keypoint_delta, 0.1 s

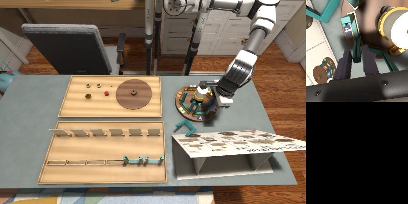R 281 596 338, -3 100 -1, -5 0 100, 22. Base. Camera 1509, 2 86 51, 100 -2 0

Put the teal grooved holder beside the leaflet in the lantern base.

R500483500500501500500501500 B500500500
